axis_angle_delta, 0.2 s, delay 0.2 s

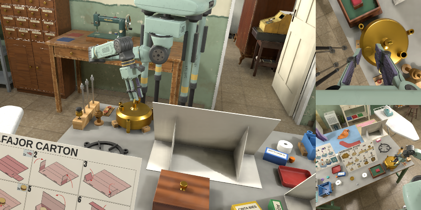R 547 20 911, 9 36 -93, 97 -23 0, 36. Base. Camera 1593 509 1485, -83 -30 -47, -38 92 7

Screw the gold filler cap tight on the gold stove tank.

position: 0.0 0.3 -0.3; rotation: -0.97 0.26 0.00 11.0
